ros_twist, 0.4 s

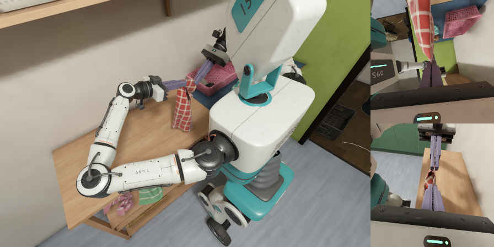R 376 -25 314, 10 78 -62, 99 -13 0, 2. L 383 48 339, -6 -95 -31, 100 -8 4, 2. Base. Camera -118 419 773, 54 -38 -75, -66 -75 -9

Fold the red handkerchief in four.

right_twist: {linear: {x: 0.000, y: 0.000, z: 0.000}, angular: {x: 0.00, y: 0.00, z: 0.00}}
right_gripper: {position: 0.000}
left_twist: {linear: {x: 0.000, y: 0.000, z: 0.000}, angular: {x: 0.00, y: 0.00, z: 0.00}}
left_gripper: {position: 0.015}
cmd_vel: {linear: {x: 0.000, y: 0.000}, angular: {z: 0.000}}
